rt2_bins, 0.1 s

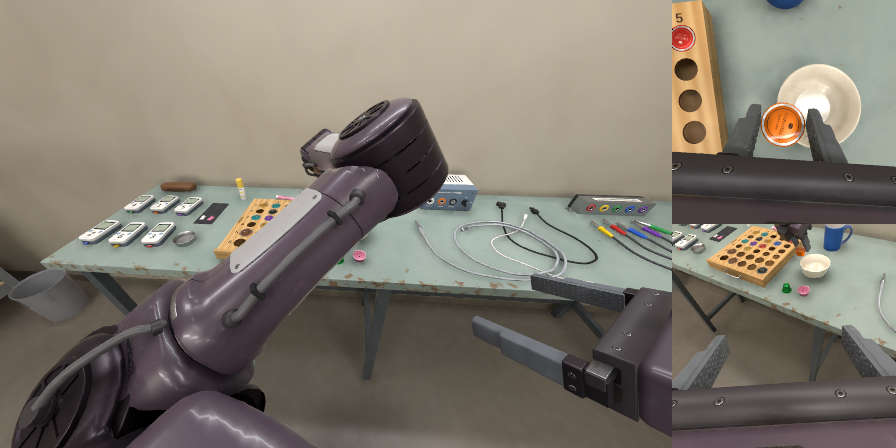R 366 -19 294, 33 80 -50, 92 -38 -1, 110. L 620 416 110, 45 17 -87, 34 -94 -1, 44. Camera 124 53 520, 63 49 -60, 61 -79 0

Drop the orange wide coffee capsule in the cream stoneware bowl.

0 128 128 128 128 128 128 0 136 120 126 126 134 124 162
